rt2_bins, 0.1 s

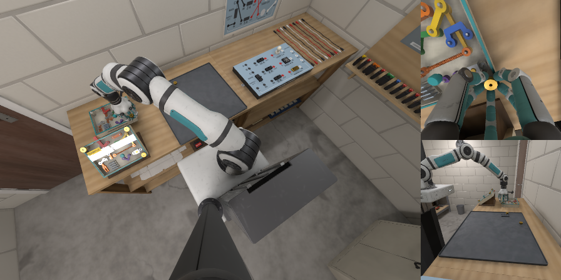R 642 349 58, 0 0 -100, -97 -23 0, 26, tips 0 -21 147, 21 -7 146, 13 17 147, -12 17 147, -20 -6 147. Base. Camera -9 161 824, 31 -19 -93, -51 -86 0

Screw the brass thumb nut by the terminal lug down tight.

0 128 128 128 128 128 128 228 128 129 128 127 128 128 127 127 128 129 127 128 129 129 128 128 128 128
